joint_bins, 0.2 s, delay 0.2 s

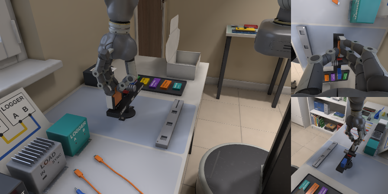R joints -46 47 3 82 -23 53 30, 525 481 171, 12 3 -99, 98 17 13, 0, tips 0 -12 175, 30 20 178, 0 11 178, -30 21 178. Torso joints 802. Base. Camera 144 963 477, 43 -75 -50, -87 -49 -1

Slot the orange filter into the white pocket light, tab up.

128 123 128 128 127 133 126 19 128 122 128 128 132 128 128 133 128 128 132 128 128 128 128 128
